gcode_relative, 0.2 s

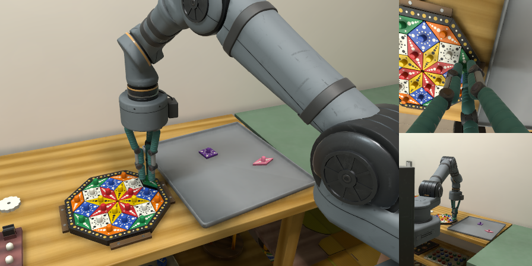R 644 192 44, -1 0 -100, 82 -57 -1, 11. Base. Camera -10 365 535, 79 -37 -49, -41 -91 3

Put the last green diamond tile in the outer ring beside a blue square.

G91 G1 X-0.1 Y0.1 Z-3.9 A0.0 B-0.5 C0.0 S8.1
